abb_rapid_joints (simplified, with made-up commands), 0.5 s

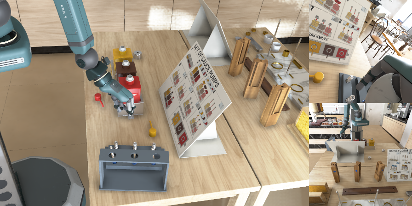R joints 50 36 129 -26 9, 386 -363 961, 12 1 -99, 53 -84 6, 17, tips 15 25 124, 15 69 126, 7 44 74. Torso joints 759. Base. Camera 24 -1144 1723, 41 65 -64, 88 -48 7
MoveAbsJ [50.5,36.5,128.6,-25.7,9.0], v10, fine, tool0;
g_MoveTo 16.9;
Set_thumb [15.2,24.6,124.5];
Set_index [15.2,69.3,125.9];
Set_middle [6.6,43.5,73.7];
Set_torso [759.2];
Set_base [0.0,0.0,0.0];

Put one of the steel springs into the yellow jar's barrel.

MoveAbsJ [57.1,48.1,122.8,-28.0,0.2], v200, fine, tool0;
Set_thumb [15.1,24.6,124.5];
Set_index [15.0,69.8,125.9];
Set_middle [6.6,43.6,73.9];
